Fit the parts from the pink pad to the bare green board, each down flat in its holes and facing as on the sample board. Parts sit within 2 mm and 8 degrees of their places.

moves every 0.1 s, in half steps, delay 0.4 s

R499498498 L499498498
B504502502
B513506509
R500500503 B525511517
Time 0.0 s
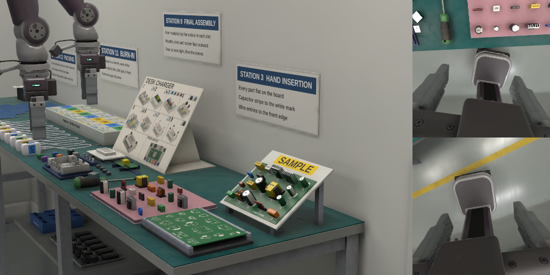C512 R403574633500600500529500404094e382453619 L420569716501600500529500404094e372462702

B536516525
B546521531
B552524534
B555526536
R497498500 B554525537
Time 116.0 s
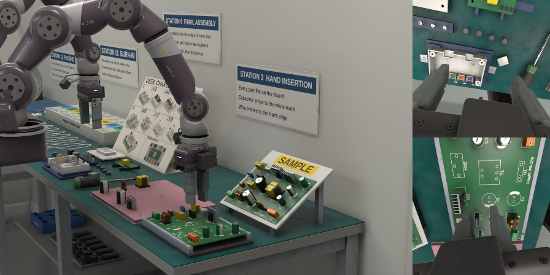C512 R491619649501600500422501437027e452506644 L407600791501600500551500414094e377488760

R409500578503508500500
R415502571501508502500
R424508562501508502500
R439514549501506502500
R454520536501506502500
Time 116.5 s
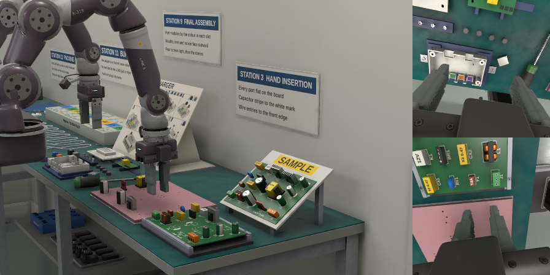C512 R466619670502600500418501443027e441498659 L407600791501600501551500414094e377488760

R472520523
R488516511503504500500
R494510502
hold
hold
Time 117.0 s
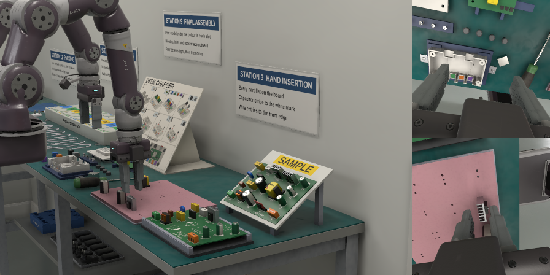C512 R449623684501600500414501448027e433499671 L407600791501600500551500414094e377488760

hold
hold
hold
R502500499
hold
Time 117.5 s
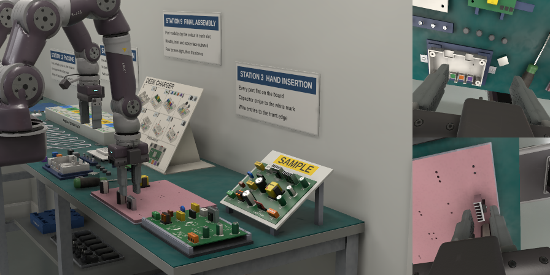C512 R449625685501600501414501450027e433501673 L407600791501600500551500414094e377488760

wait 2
R499514498
R499530498
R499534498
R499526498500500500500
R498512497
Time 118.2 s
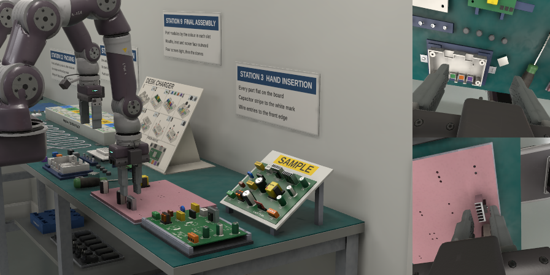C512 R449625685501600501414501449027e434501673 L407600791501600500551500414094e377488760

hold
R499498498
hold
R500500500500500500484
hold
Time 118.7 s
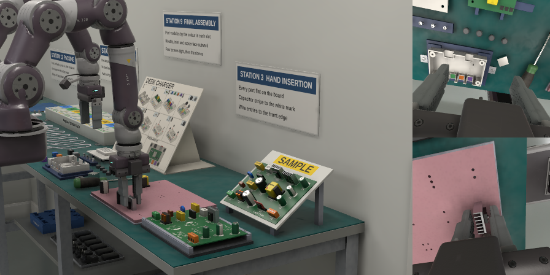C512 R449632684500600500414500450027e437507675 L407600791501600500551500414094e377488760

hold
hold
R499496498500500500494
R499488498
R499478498
